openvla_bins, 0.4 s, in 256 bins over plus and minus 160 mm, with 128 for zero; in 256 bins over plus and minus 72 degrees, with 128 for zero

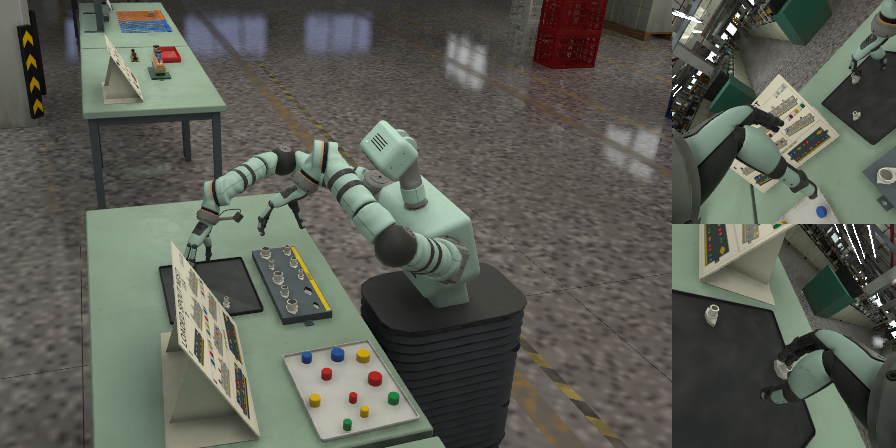R -381 109 1939, -2 89 45, -56 36 -74, 45, tips 13 10 105, 18 68 106, 3 69 106. L -130 9 1667, -4 90 44, 95 -11 31, 81, tips 13 10 103, 18 -89 104, 3 -90 105. Base. Camera 1056, 4 -89 -44

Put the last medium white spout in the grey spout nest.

86 146 115 127 153 140 143 128 128 128 128 128 128 128 128 128 128 128 128 128 128 128 255 128 128 128 128 128 128 128 128 128 128 128 128
